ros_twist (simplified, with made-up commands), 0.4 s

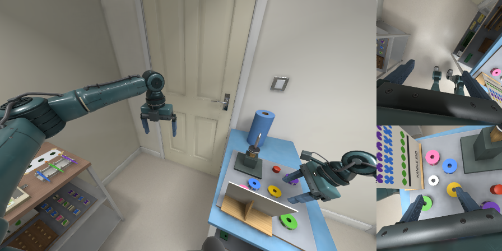R 438 -315 115, 9 46 -88, 98 -21 0, 75. L 523 201 256, 0 0 -100, 0 -100 0, 110. Base. Camera 117 15 568, 83 14 -54, 16 -99 0

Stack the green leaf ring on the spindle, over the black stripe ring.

right_twist: {linear: {x: -0.157, y: -0.005, z: -0.095}, angular: {x: -0.01, y: -0.01, z: 0.17}}
right_gripper: {position: 0.075}
left_twist: {linear: {x: 0.000, y: 0.000, z: 0.000}, angular: {x: 0.00, y: 0.00, z: 0.00}}
left_gripper: {position: 0.110}
cmd_vel: {linear: {x: 0.000, y: 0.000}, angular: {z: 0.000}}
